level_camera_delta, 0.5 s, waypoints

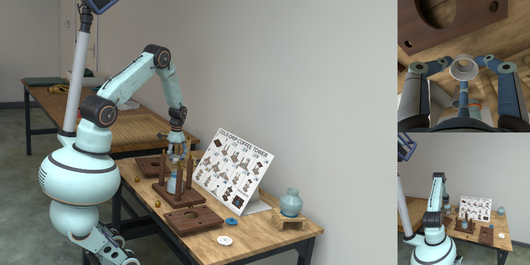R -60 770 1993, 1 100 1, 48 -1 88, 48, tips 0 -32 146, 28 16 146, -28 16 146. Base. Camera 839, 3 30 95, 100 -9 0

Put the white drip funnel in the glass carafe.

R522377339499508500485t500510497i487493496m512492495 B500500500
